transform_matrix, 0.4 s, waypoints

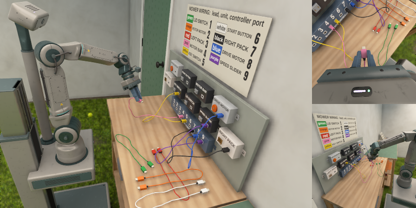R 433 66 1041, 37 -40 -84, -73 -69 1, 17. Base. Camera 197 -908 1562, 29 83 -48, 95 -29 7
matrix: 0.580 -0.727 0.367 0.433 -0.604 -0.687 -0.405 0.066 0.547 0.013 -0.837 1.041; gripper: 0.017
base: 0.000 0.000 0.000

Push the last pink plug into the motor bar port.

matrix: 0.861 -0.379 0.340 0.471 -0.352 -0.926 -0.140 -0.020 0.368 0.001 -0.930 1.141; gripper: 0.000
